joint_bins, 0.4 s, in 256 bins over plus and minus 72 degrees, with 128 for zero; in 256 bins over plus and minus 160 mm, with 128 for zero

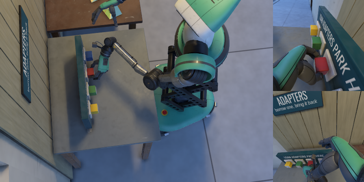R joints 60 48 -43 120 -117 62 -102, 485 -29 414, 3 74 -67, 100 -1 3, 96, tips 15 -12 123, 21 106 124, 4 106 125, -13 107 122, -28 104 102. L joints 37 -3 -41 67 -31 -105 157, 563 127 108, 65 19 -73, 36 -93 8, 39, tips 7 -22 123, 24 -74 125, 6 -77 125, -10 -43 56, -22 -42 51. Torso joints 332. Base. Camera 253 910 2073, 2 -33 -94, -99 -10 2

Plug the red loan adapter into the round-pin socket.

128 128 128 129 128 128 128 255 128 128 128 128 128 128 128 128 128 128 128 128 128 128 128 125 131 126 135 127 126 125 62 127 136 134 128 124 130 128 124 131 128 128 128 128 128 128 128 128 128 128
